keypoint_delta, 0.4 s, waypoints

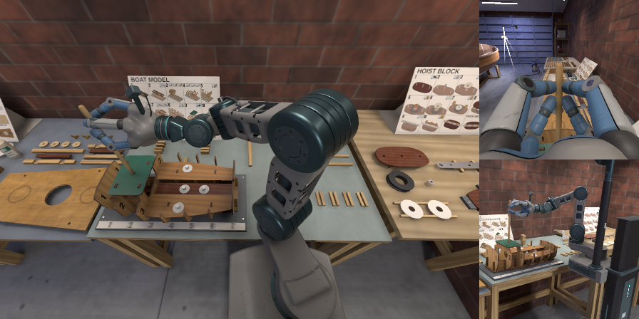R -352 313 361, -100 -1 8, 5 70 71, 17, tips 0 -18 157, 18 0 157, 0 18 157, -18 0 157. Base. Head 0 52. Camera 665, 0 78 62, 100 0 0

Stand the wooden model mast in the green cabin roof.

R499585501500511511499490490t500508497i488498494m501489495r510498495
